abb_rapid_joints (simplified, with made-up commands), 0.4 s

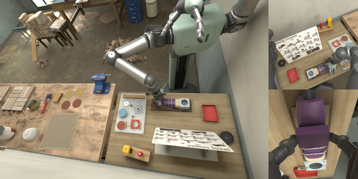R joints 109 71 -123 130 -64 2 -23, 379 -279 97, 0 21 -98, -98 17 4, 48, tips 0 -34 144, 23 80 144, 0 32 146, -23 78 145. L joints 163 -1 -82 80 -77 25 -120, 388 -188 707, 69 -38 -61, -58 -80 -15, 126, tips 0 76 145, 23 -74 147, 0 -74 147, -23 -74 147. Torso joints 794. Base. Camera 824 -321 1087, -50 -15 -85, 6 98 -21
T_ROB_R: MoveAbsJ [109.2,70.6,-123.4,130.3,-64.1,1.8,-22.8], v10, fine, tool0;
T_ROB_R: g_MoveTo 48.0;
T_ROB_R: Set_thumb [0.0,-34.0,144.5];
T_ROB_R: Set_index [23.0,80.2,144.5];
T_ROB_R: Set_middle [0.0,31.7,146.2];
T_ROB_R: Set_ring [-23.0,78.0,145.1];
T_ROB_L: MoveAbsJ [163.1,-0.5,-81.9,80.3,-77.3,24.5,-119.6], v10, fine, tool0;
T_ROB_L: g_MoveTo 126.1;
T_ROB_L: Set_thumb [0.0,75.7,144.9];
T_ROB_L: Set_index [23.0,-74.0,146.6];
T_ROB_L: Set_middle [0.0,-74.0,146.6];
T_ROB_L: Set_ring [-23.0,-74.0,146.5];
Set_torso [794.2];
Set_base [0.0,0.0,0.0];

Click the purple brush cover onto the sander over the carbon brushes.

T_ROB_R: MoveAbsJ [108.3,70.3,-123.7,129.6,-63.3,1.3,-23.4], v10, fine, tool0;
T_ROB_R: g_MoveTo 33.5;
T_ROB_R: Set_thumb [0.0,-5.5,134.7];
T_ROB_R: Set_index [23.0,80.4,144.4];
T_ROB_R: Set_middle [0.0,-10.4,128.2];
T_ROB_R: Set_ring [-23.0,77.9,145.1];
T_ROB_L: MoveAbsJ [163.0,-0.6,-82.0,80.1,-77.3,24.5,-119.7], v10, fine, tool0;
